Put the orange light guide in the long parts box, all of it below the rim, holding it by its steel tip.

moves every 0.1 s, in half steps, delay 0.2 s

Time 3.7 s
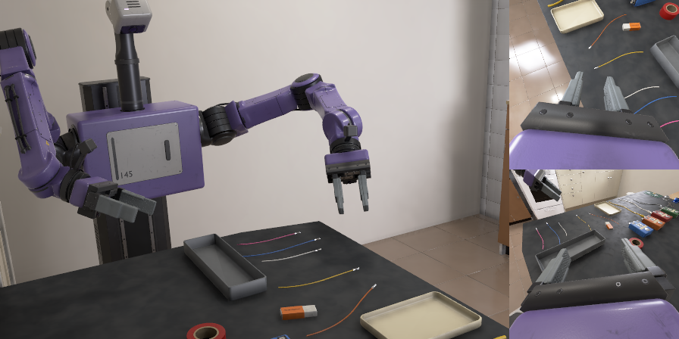C515 R443586497592533479486479403094e364509561 L548602509500569428401509508041e536552635

L506552387503484507500
L504546415
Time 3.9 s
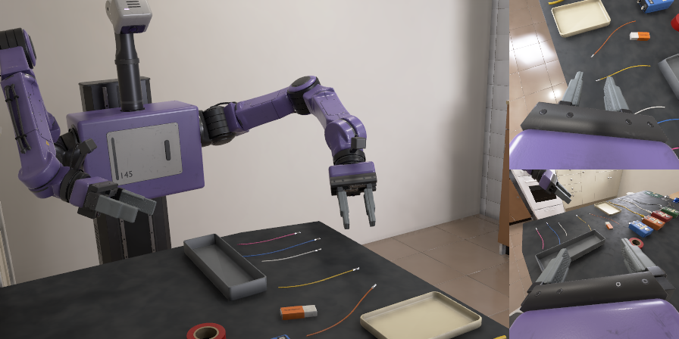C515 R443586496592533479486479403094e364509561 L549605501502570429400507504041e533554622

L504538441
L503524466
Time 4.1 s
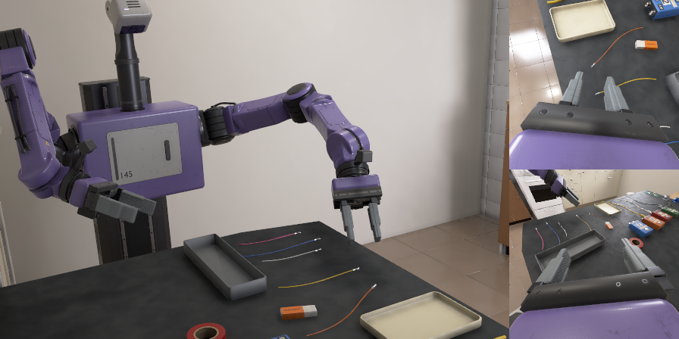C515 R443586496592533479486479403094e364509561 L549609493503571430400505501041e529558613

hold
hold
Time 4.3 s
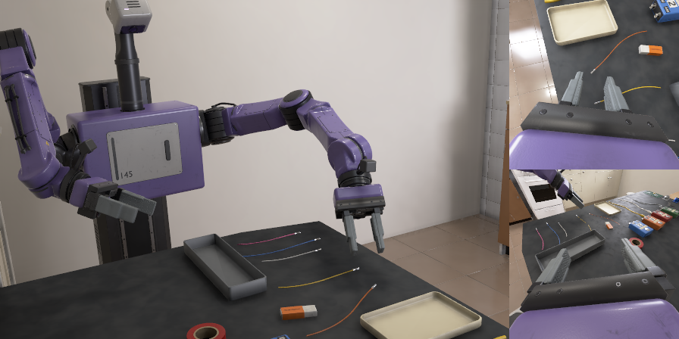C515 R443586496592533479486479403094e364510561 L549612489504571430400505500041e527561609

hold
hold
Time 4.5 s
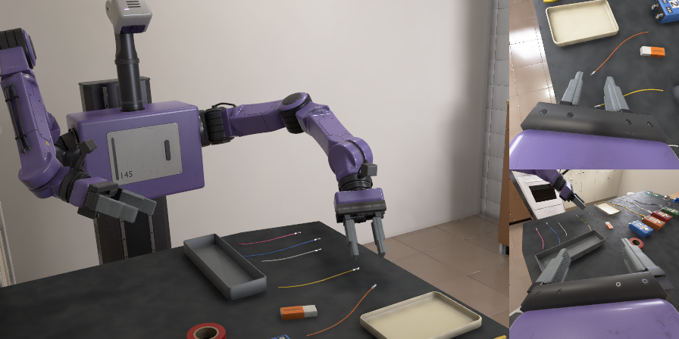C515 R443586497592533479486479403094e364510561 L550612489504571429400505499041e527562608

L502506482500500500479
L502514463
L503528447498502499500
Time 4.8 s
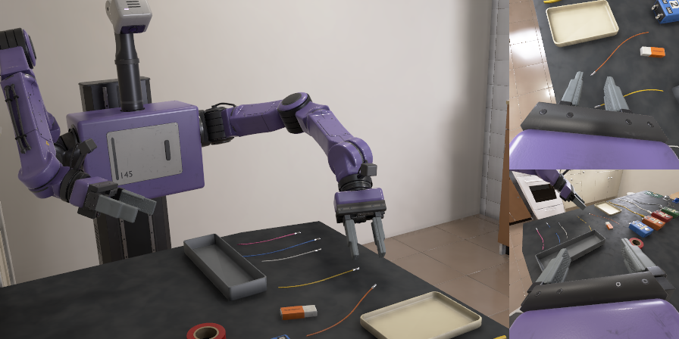C515 R443586497592533479486479403094e364510561 L550612489504571429400505499038e526562608

L503540440
L501548453
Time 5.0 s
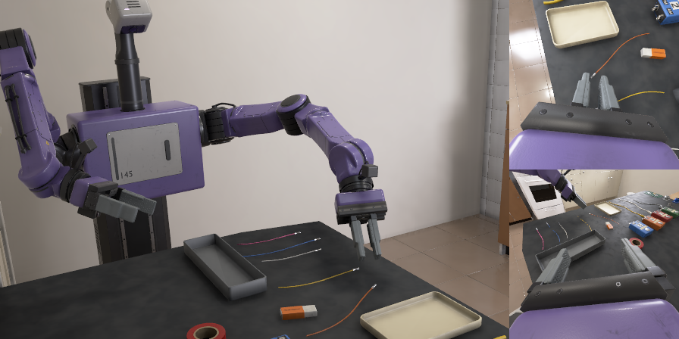C515 R443586497592533479486478403094e364510561 L550614486504571429400505500020e523565603

L501546469
L501538487
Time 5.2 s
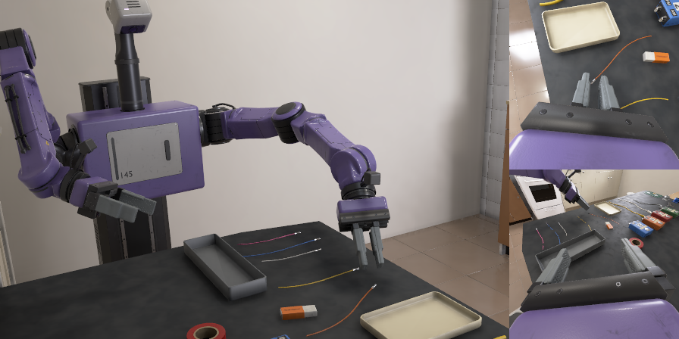C515 R443586496592533479486479403094e364510561 L550617481503570429400505500020e518571597

L502526494
L501516498
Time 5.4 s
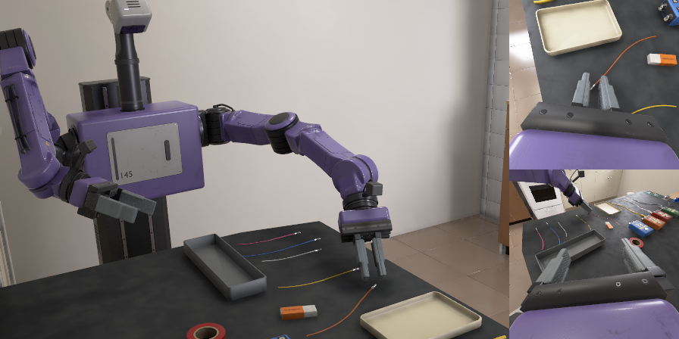C515 R443586496592533479486479403094e364510561 L550621478503570429400505501020e515574594

hold
hold
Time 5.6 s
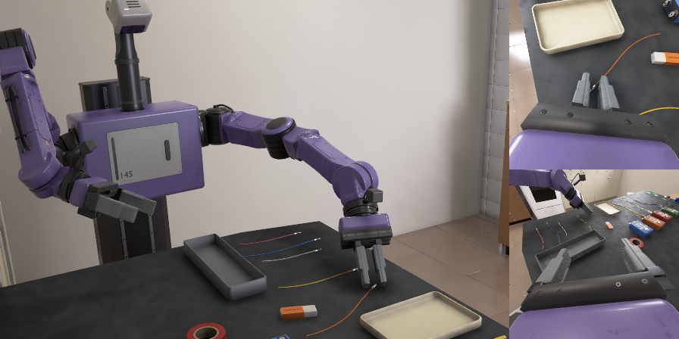C515 R443586497592533479486478403094e364509561 L550622478503570429400505500020e514575594

hold
L490510508508504503493
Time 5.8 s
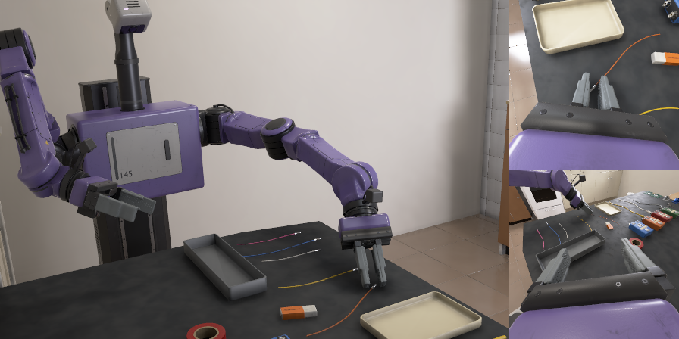C515 R443586497592533479486478403094e364510560 L550622478503570428400505500020e515575594

L480508516513508506500
L473508523517512504500
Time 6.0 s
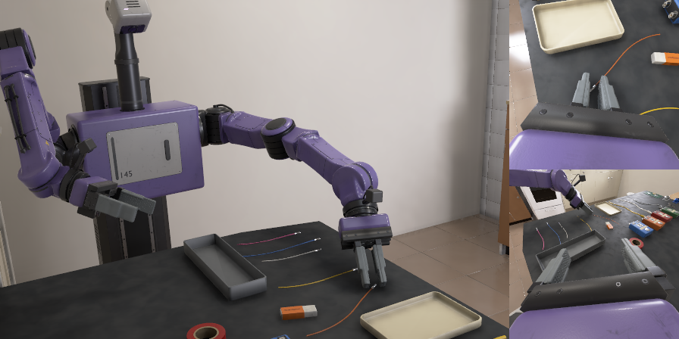C515 R443586497592533479486478403094e364510561 L549622478503570429400505501013e515575594

L465508525519514503500
L459508524519516500500
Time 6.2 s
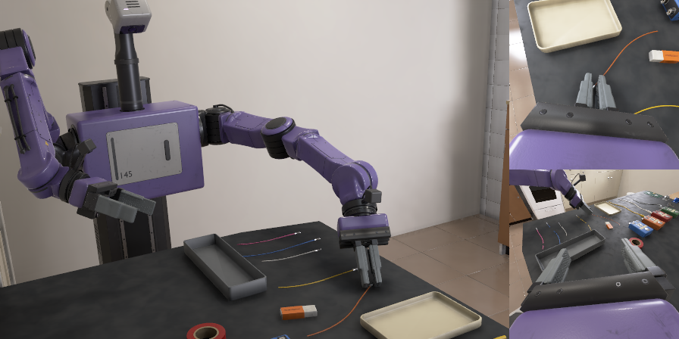C515 R443586496592533479486479403094e364510560 L548622479500573431400503504012e515574594

L458508521520516499500
L456508517520516499500
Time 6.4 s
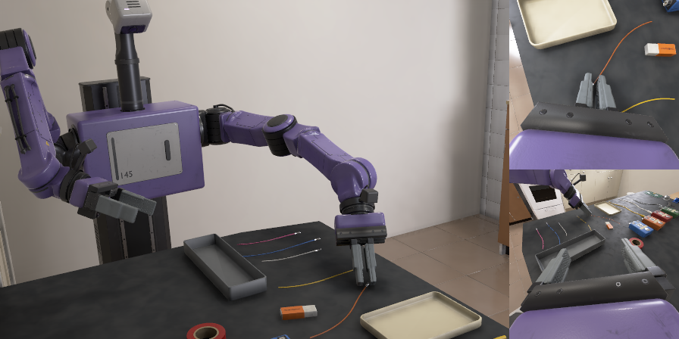C515 R443586497592533479486479403094e364510560 L545622481497576435400503508012e516573594

L458508514518514497500
L465508511
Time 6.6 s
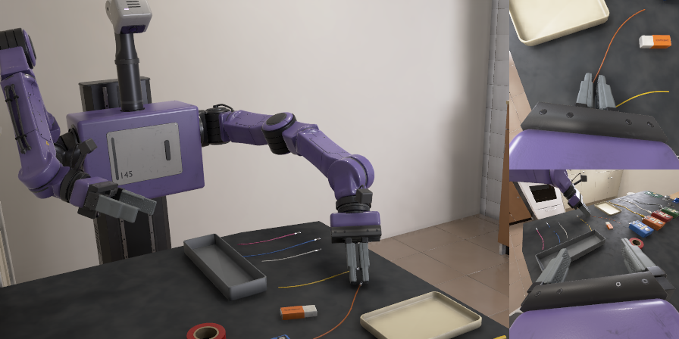C515 R443586497592533479486479403094e364510560 L542623483495580440401503513012e515571594

L480506506507506500500
hold
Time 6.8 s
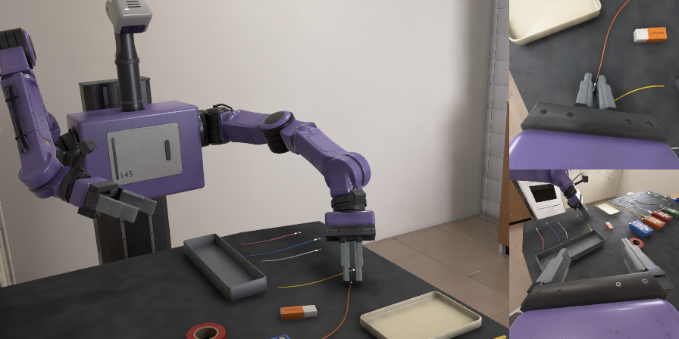C515 R443586497592533479486479403094e364510561 L540623484494582443401503515012e514571594

L492506502
hold
